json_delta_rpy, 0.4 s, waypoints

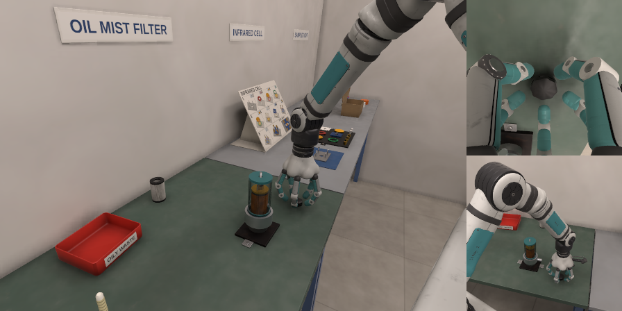R 537 -140 29, 0 0 -100, -87 50 0, 52, tips 0 -34 146, 31 -10 146, 19 27 146, -21 28 146, -33 -11 146. Base. Camera 152 486 483, 67 -62 -40, -67 -74 1

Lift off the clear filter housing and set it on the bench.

{"arm": {"position": {"x": -1.0, "y": 11.0, "z": 81.1}, "rotation": {"roll": -1.3, "pitch": -5.6, "yaw": -2.8}, "grip": 0.55, "thumb": {"thumb_x": 0.0, "thumb_y": -18.5, "thumb_z": 0.8}, "index": {"index_x": 19.2, "index_y": -6.2, "index_z": 0.8}, "middle": {"middle_x": 11.7, "middle_y": 15.8, "middle_z": 0.7}, "ring": {"ring_x": -11.0, "ring_y": 15.2, "ring_z": 0.7}, "little": {"little_x": -17.6, "little_y": -6.2, "little_z": 0.7}}, "base": {"forward": -0.1, "left": -0.2, "turn_left": 0.0}}
